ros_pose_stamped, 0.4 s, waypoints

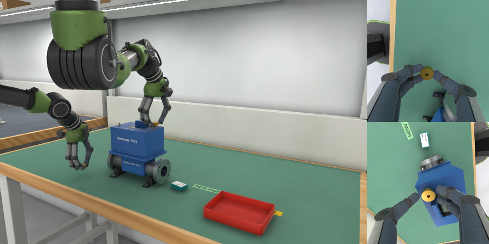R 516 -119 210, 4 10 -99, -92 38 0, 33, tips 0 -25 145, 12 25 146, -12 25 146. L 414 126 46, 1 -10 -99, 100 5 1, 17, tips 0 17 145, 12 -18 147, -12 -15 146. Base. Camera -292 -606 404, 89 42 -21, 42 -91 0
right_pose: {position: {x: 0.5160, y: -0.1191, z: 0.2095}, orientation: {x: -0.556, y: 0.830, z: 0.030, w: 0.046}}
right_gripper: {position: 0.0328}
right_thumb: {thumb_x: 0.0000, thumb_y: -0.0253, thumb_z: 0.1454}
right_index: {index_x: 0.0115, index_y: 0.0245, index_z: 0.1465}
right_middle: {middle_x: -0.0115, middle_y: 0.0245, middle_z: 0.1465}
left_pose: {position: {x: 0.4135, y: 0.1260, z: 0.0458}, orientation: {x: 0.687, y: 0.725, z: -0.033, w: 0.039}}
left_gripper: {position: 0.0166}
left_thumb: {thumb_x: 0.0000, thumb_y: 0.0173, thumb_z: 0.1447}
left_index: {index_x: 0.0115, index_y: -0.0175, index_z: 0.1468}
left_middle: {middle_x: -0.0115, middle_y: -0.0154, middle_z: 0.1462}
base: {forward: 0.0000, left: 0.0000, turn_left: 0.000}

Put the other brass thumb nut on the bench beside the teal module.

right_pose: {position: {x: 0.5159, y: -0.1190, z: 0.2096}, orientation: {x: -0.556, y: 0.830, z: 0.030, w: 0.047}}
right_gripper: {position: 0.0237}
right_thumb: {thumb_x: 0.0000, thumb_y: -0.0203, thumb_z: 0.1454}
right_index: {index_x: 0.0115, index_y: 0.0195, index_z: 0.1465}
right_middle: {middle_x: -0.0115, middle_y: 0.0195, middle_z: 0.1465}
left_pose: {position: {x: 0.4137, y: 0.1257, z: 0.0380}, orientation: {x: 0.687, y: 0.725, z: -0.037, w: 0.029}}
left_gripper: {position: 0.0019}
left_thumb: {thumb_x: 0.0000, thumb_y: 0.0033, thumb_z: 0.1397}
left_index: {index_x: 0.0115, index_y: -0.0040, index_z: 0.1414}
left_middle: {middle_x: -0.0115, middle_y: -0.0047, middle_z: 0.1423}
base: {forward: -0.0002, left: 0.0000, turn_left: 0.000}
